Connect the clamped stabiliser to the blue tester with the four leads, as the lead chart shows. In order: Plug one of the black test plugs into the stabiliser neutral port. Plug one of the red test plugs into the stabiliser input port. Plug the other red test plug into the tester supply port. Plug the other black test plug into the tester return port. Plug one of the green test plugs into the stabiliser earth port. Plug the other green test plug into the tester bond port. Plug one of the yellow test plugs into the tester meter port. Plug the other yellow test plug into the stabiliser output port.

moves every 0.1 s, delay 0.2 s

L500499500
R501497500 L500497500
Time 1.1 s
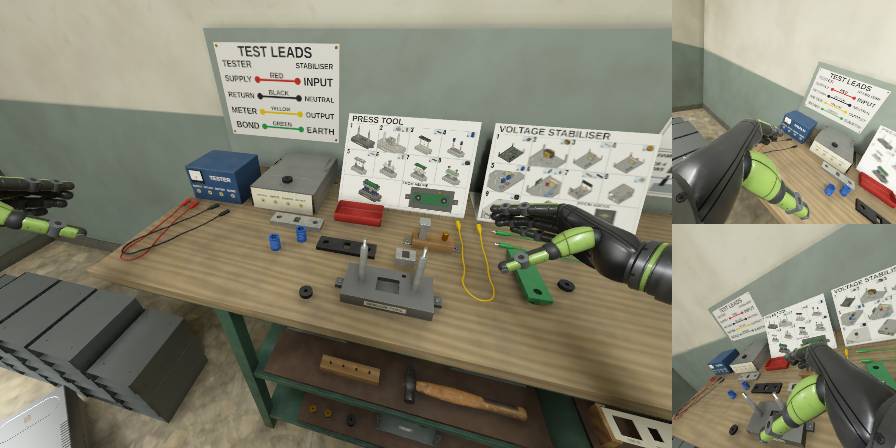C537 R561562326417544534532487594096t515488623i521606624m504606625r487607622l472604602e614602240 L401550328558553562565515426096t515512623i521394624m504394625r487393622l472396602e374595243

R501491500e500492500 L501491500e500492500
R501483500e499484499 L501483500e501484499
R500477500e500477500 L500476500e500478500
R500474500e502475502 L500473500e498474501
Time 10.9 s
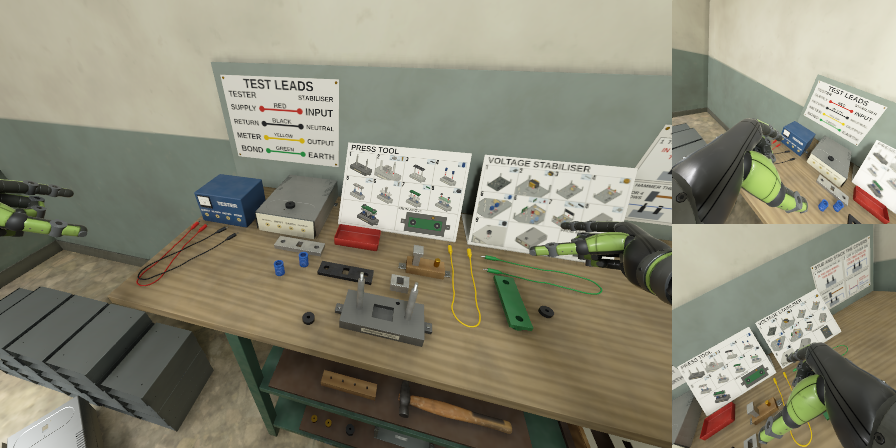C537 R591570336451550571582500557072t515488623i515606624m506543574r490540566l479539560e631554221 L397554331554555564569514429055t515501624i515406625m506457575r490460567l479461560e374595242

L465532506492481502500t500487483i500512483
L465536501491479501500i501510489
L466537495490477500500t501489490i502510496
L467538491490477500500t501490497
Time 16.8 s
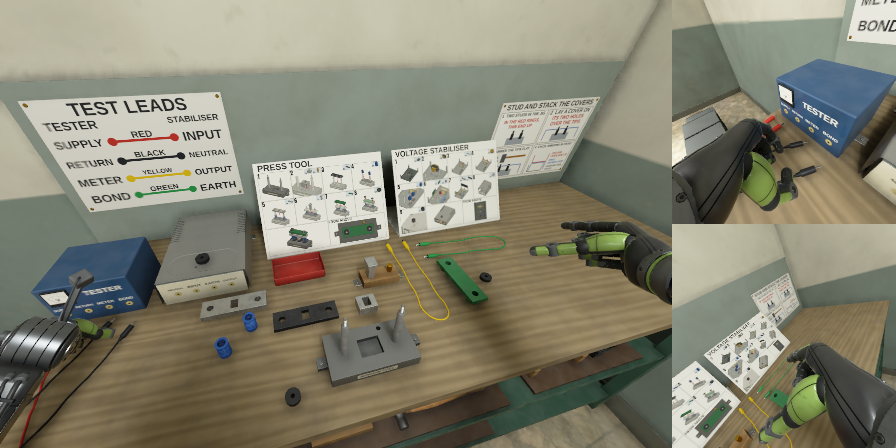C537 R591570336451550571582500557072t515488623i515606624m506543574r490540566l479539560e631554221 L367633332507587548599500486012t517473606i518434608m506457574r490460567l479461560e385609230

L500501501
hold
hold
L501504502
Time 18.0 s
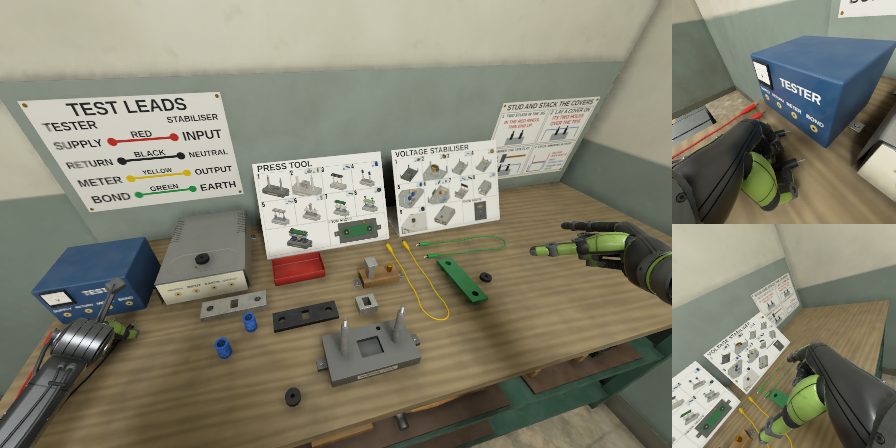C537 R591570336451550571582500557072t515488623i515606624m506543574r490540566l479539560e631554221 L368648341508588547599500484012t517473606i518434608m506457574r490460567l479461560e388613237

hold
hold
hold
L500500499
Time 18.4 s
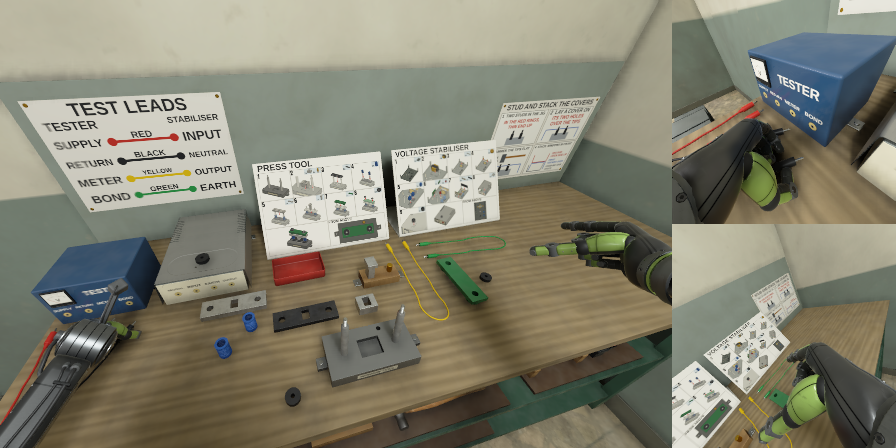C537 R591570336451550571582500557072t515488623i515606624m506543574r490540566l479539560e631554221 L368649342508588548599500484012t517473606i518434608m506457574r490460567l479461560e388614238

L500501499
L500503499
L500504499
L500499499
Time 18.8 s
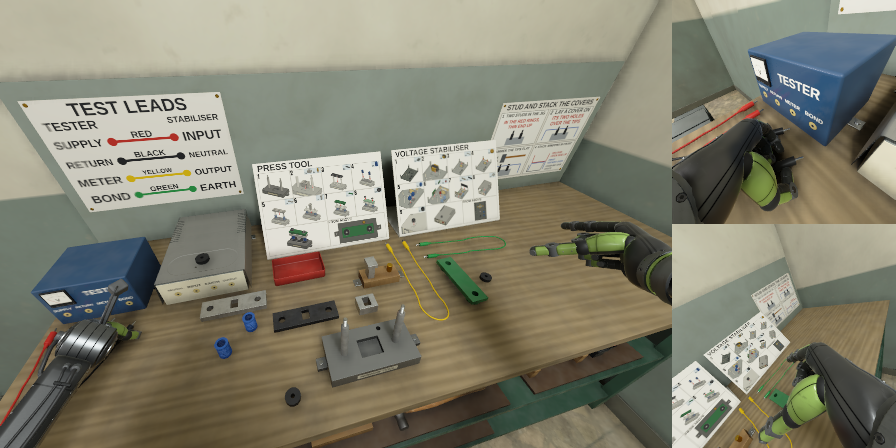C537 R591570336451550571582500557072t515488623i515606624m506543574r490540566l479539560e631554221 L368649342508588548599500484012t518473606i518434608m506457574r490460567l479461560e389614237

Li499499500
hold
hold
hold
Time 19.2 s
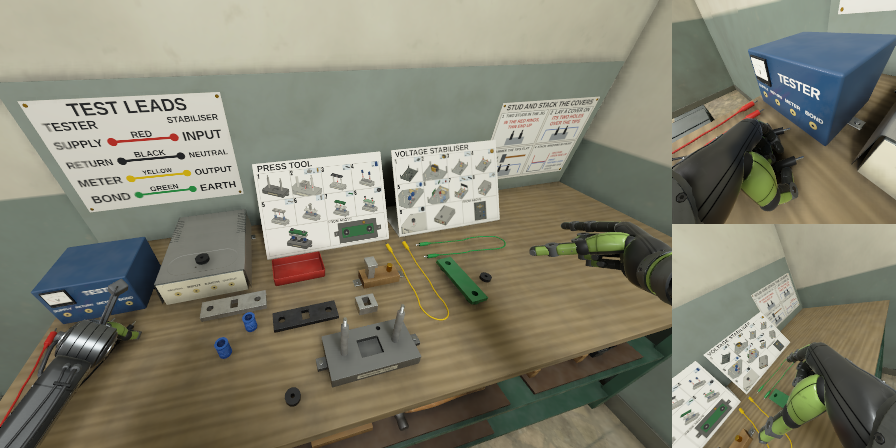C537 R591570336451550571582500557072t515488623i515606624m506543574r490540566l479539560e631554221 L368649341508588548599500484013t518473606i517434607m506457574r490460567l479461560e389614237

hold
hold
Lt500495500i501504500
hold
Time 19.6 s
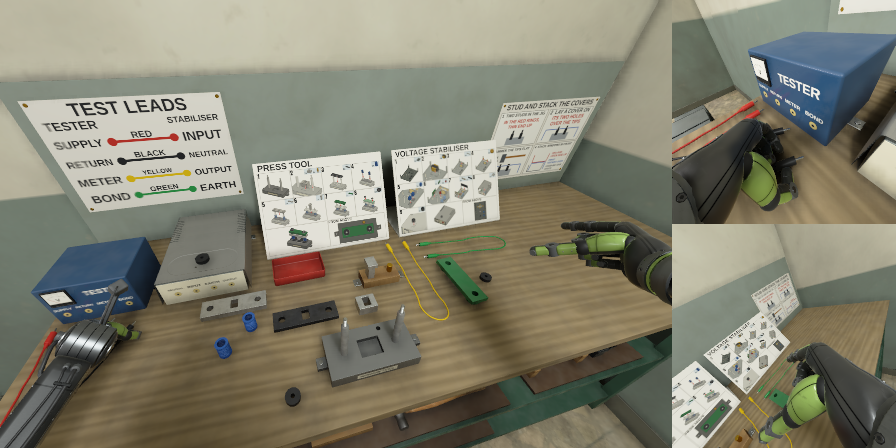C537 R591570336451550571582500557072t515488623i515606624m506543574r490540566l479539560e631554221 L368649341508588548599500484013t518473606i517433607m506457574r490460567l479461560e389614237

L500500500i501505500
Li500504500
Lt500499500i500504500
Lt500498500i500504500
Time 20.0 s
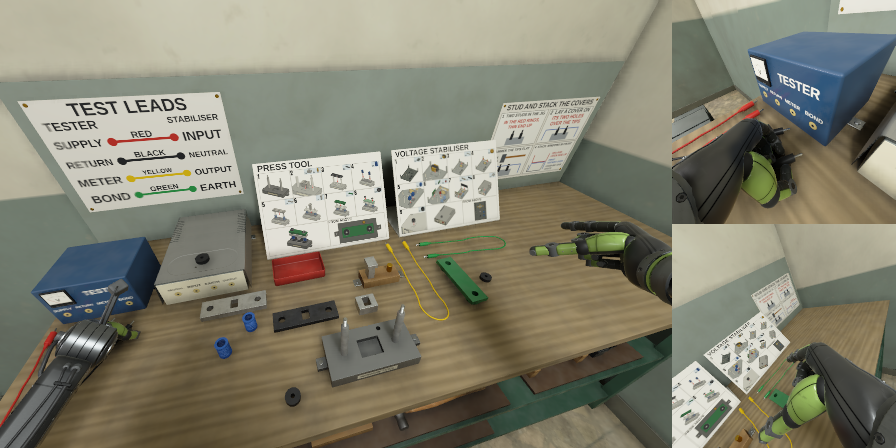C537 R591570336451550571582500557072t515488623i515606624m506543574r490540566l479539560e631554221 L368649342508588548599500484005t518468606i518438607m506457574r490460567l479461560e389614238

Lt500497500i501504500
Lt500501500i501504500
Lt500499499i500502499r500500499l500500499
Lt500494497i500505497m500500497r500500497l500500497
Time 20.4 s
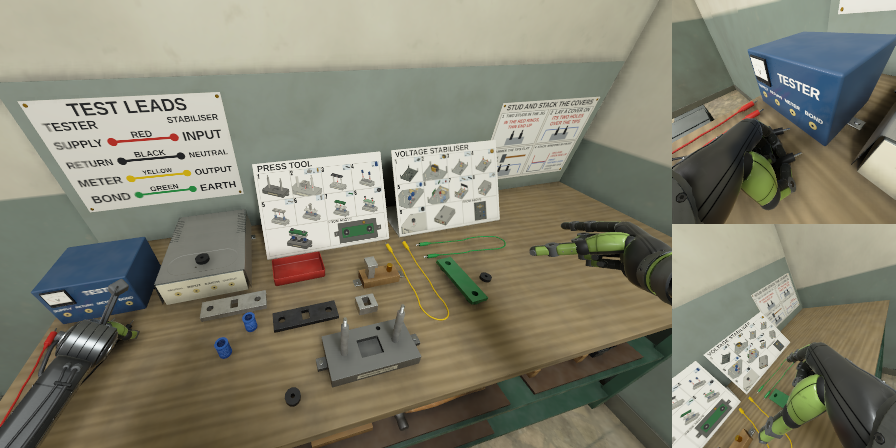C537 R591570336451550571582500557072t515488623i515606624m506543574r490540566l479539560e631554221 L368649342508588548599500484003t518467606i519442608m506457574r490460567l479461560e389614238

Lt501489495i501508495l501500497
Lt500493497i501505497m500500497r500500497
Lt500497499i500502499m500500497r500500497l501499497
Lm500500497r500500497
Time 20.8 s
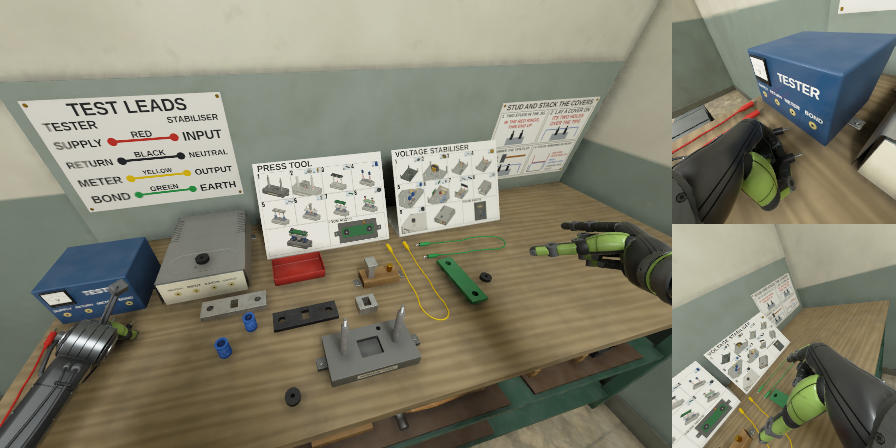C537 R591570336451550571582500557072t515488623i515606624m506543574r490540566l479539560e631554221 L368649342508588548599500484001t518465605i519443607m506457572r490460564l479461557e389614237

L500500499m500500497r500500497l500500498
Lm500500497r500500497l500500498
hold
Lm500500497r500499498l500499498
Li501504498m500500497r500499498l500499498
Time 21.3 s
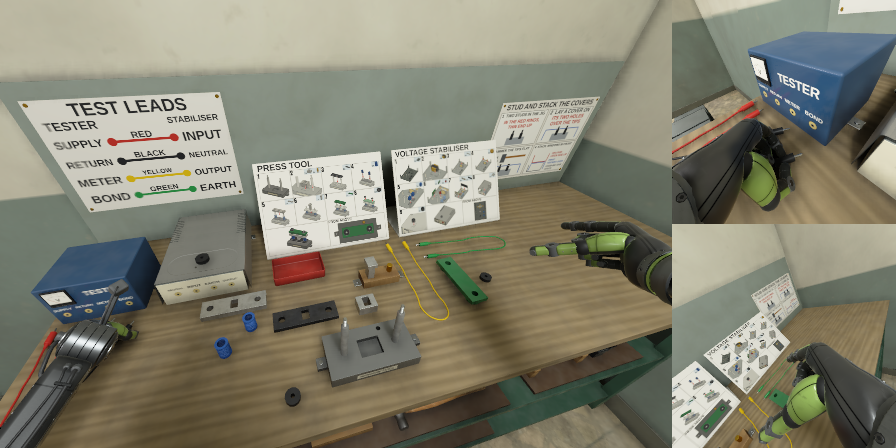C537 R591570336451550571582500557072t515488623i515606624m506543574r490540566l479539560e631554221 L368649342508588548599500484001t518466606i518442607m507456567r490460559l479460553e389614237

Lt501496498
Lt501495497i501506497m500499498r500499499l500499499
Lt501496498i501504498
Lt500498499i500503499m500499499r499499499
L500499500r499499499
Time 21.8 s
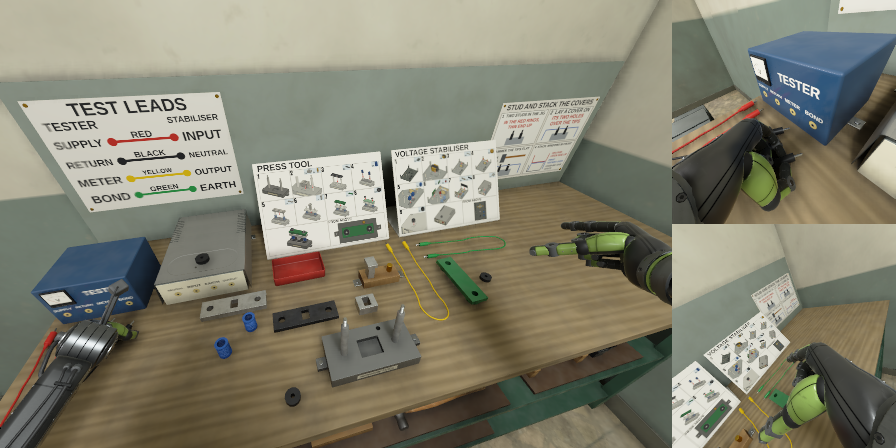C537 R591570336451550571582500557072t515488623i515606624m506543574r490540566l479539560e631554221 L368649341508588548599500484001t518465605i519443607m507456563r490459557l478459551e389614237

L500496500r500498499
L501490500501499499500
L503481500502497498500t500496498i501505498
L507471500503495495500t500496499
